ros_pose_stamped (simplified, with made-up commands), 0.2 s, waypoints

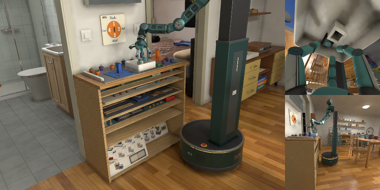R 364 409 902, -21 -11 -97, 10 -99 9, 44, tips 0 -47 153, 19 11 152, -20 12 153. Base. Camera -1066 1474 1307, 76 -54 -37, -60 -80 -4
pose: {position: {x: 0.3636, y: 0.4085, z: 0.9018}, orientation: {x: 0.992, y: 0.043, z: -0.110, w: 0.050}}
gripper: {position: 0.0445}
thumb: {thumb_x: 0.0000, thumb_y: -0.0469, thumb_z: 0.1529}
index: {index_x: 0.0185, index_y: 0.0107, index_z: 0.1524}
middle: {middle_x: -0.0202, middle_y: 0.0116, middle_z: 0.1525}
base: {forward: 0.0000, left: 0.0000, turn_left: 0.000}

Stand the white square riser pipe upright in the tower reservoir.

pose: {position: {x: 0.4157, y: 0.3961, z: 0.9332}, orientation: {x: 0.997, y: 0.073, z: -0.004, w: 0.018}}
gripper: {position: 0.0448}
thumb: {thumb_x: 0.0000, thumb_y: -0.0474, thumb_z: 0.1532}
index: {index_x: 0.0186, index_y: 0.0108, index_z: 0.1524}
middle: {middle_x: -0.0194, middle_y: 0.0113, middle_z: 0.1525}
